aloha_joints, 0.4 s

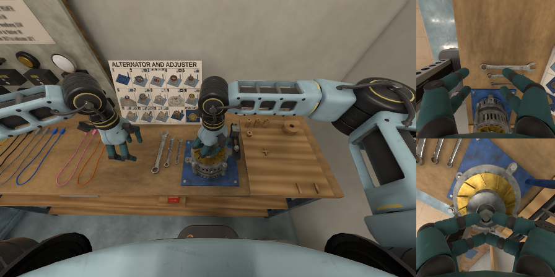R joints 91 22 -92 108 -88 88 -37, 384 -13 150, -2 -1 -100, 54 -84 0, 14, tips 19 -14 108, 19 16 108, -19 6 108, -19 -6 108. L joints 108 73 -107 128 -86 86 54, 380 260 163, 0 0 -100, 100 0 0, 55, tips 19 35 132, 19 -36 131, -19 -35 131, -19 35 131. Torso joints 740. Base. Head 0 54. Camera 127 1 577, 58 0 -82, 0 -100 0
[1.886, 1.267, -1.876, 2.234, -1.506, 1.507, 0.947, 0.49, 0.019, 0.035, 0.132, 0.019, -0.036, 0.131, -0.019, -0.035, 0.131, -0.019, 0.035, 0.131, 1.597, 0.388, -1.610, 1.889, -1.542, 1.543, -0.647, 0.13, 0.019, -0.014, 0.108, 0.019, 0.016, 0.108, -0.019, 0.006, 0.108, -0.019, -0.006, 0.108, 0.740, 0.000, 0.000, 0.000, 0.001, 0.950]

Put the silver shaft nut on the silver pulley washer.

[1.887, 1.269, -1.875, 2.236, -1.506, 1.507, 0.947, 0.49, 0.019, 0.036, 0.131, 0.019, -0.035, 0.131, -0.019, -0.035, 0.131, -0.019, 0.034, 0.131, 1.593, 0.357, -1.608, 1.873, -1.541, 1.535, -0.043, 0.00, 0.019, -0.012, 0.106, 0.019, 0.011, 0.105, -0.019, 0.001, 0.105, -0.019, -0.001, 0.105, 0.739, 0.000, 0.000, 0.000, 0.000, 0.950]
